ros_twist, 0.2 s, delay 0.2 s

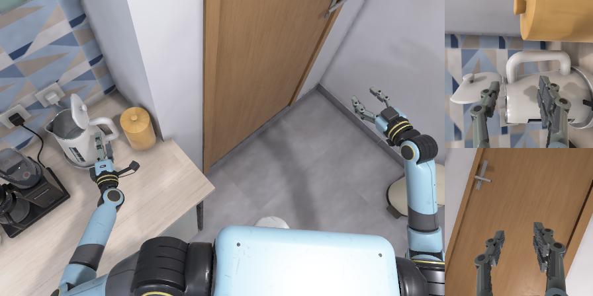R 563 -267 398, 86 39 -33, -49 79 -37, 48. L 434 551 189, 92 36 -16, -14 -6 -99, 62. Camera -2 172 1240, 39 -3 -92, 7 -100 6

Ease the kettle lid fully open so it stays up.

right_twist: {linear: {x: 0.000, y: 0.000, z: 0.000}, angular: {x: 0.00, y: 0.00, z: 0.00}}
right_gripper: {position: 0.048}
left_twist: {linear: {x: -0.003, y: -0.004, z: -0.001}, angular: {x: 0.00, y: 0.00, z: 0.00}}
left_gripper: {position: 0.062}
